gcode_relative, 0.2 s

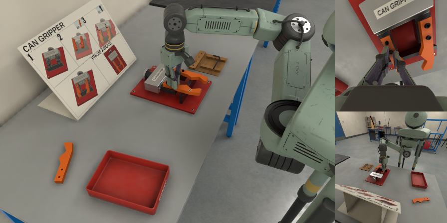R 654 -112 82, 1 -1 -100, -18 -98 0, 10. Base. Camera 185 507 712, 44 -55 -71, -79 -62 -2

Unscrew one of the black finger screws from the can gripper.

G91 G1 X0.5 Y-2.3 Z0.0 A0.1 B0.2 C22.5 S7.0
